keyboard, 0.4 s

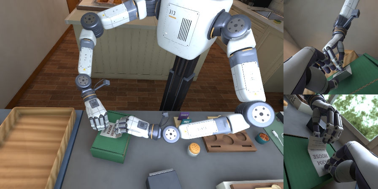R -124 603 383, 21 93 -32, 52 -38 -77, 0, tips 13 51 120, 21 50 125, 2 49 124, -13 51 122, -28 53 109. L -44 577 361, -69 71 15, 69 71 -16, 21, tips 15 -27 124, 21 -63 126, 4 -63 125, -13 -64 122, -28 -66 110. Base. Camera 696, 6 70 71, 100 -8 0

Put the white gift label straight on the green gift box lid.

R> thumb -5 -28 14 index 3 17 9 middle -1 9 5 L> d10 s2 x1
